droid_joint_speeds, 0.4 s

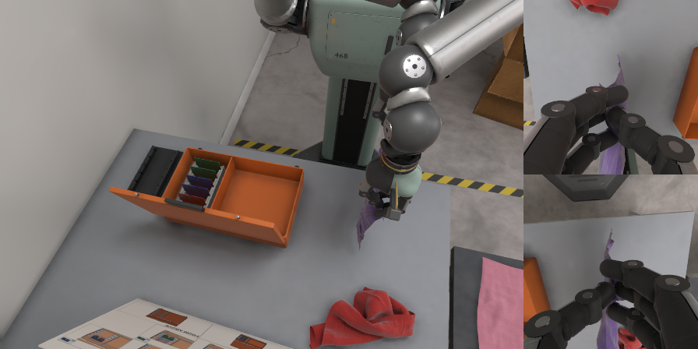R joints 138 -1 -96 101 -70 45 107, 365 101 254, 0 1 -100, -1 100 1, 0, tips 0 -5 143, 23 0 144, 0 11 148, -23 2 144. L joints 140 8 -134 83 -65 54 -113, 573 101 251, -1 0 -100, 1 -100 0, 0, tips 0 6 145, 23 5 144, 0 -10 149, -23 2 145. Torso joints 591. Base. Camera 959 26 896, -51 -23 -83, -29 95 -9

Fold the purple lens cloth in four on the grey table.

[0.00, -0.02, 0.00, -0.02, -0.01, 0.00, 0.04, 1.00, 0.000, 0.000, 0.000, 0.000, 0.000, 0.000, 0.000, 0.000, 0.000, 0.000, 0.000, 0.000, -0.04, 0.02, 0.08, -0.03, -0.12, -0.04, -0.10, 1.00, 0.000, 0.000, 0.000, 0.000, 0.000, 0.000, 0.000, 0.000, 0.000, 0.000, 0.000, 0.000, -0.001, 0.000, 0.000, 0.000]
